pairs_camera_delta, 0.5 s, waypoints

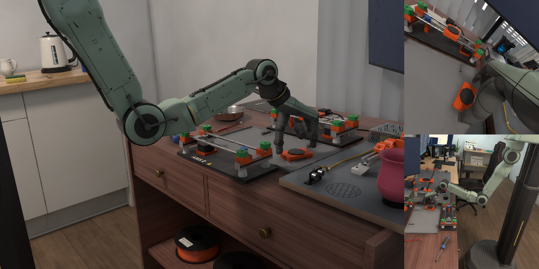R 279 32 1088, 6 95 30, 95 -15 28, 63, tips 19 0 149, 19 112 150, 8 52 89, -13 49 80. Base. Camera 412, -6 -95 -30

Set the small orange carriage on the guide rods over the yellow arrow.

position x=+2 y=+16 z=+5 rotation rx=+0.1 ry=+0.0 rz=-0.1 grip=-7 thumb thumb_x=+0 thumb_y=+5 thumb_z=+0 index index_x=+0 index_y=-5 index_z=+0 middle middle_x=+0 middle_y=+0 middle_z=+0 ring ring_x=+0 ring_y=-1 ring_z=+0 | base forward=+0 left=+0 turn_left=+0.0
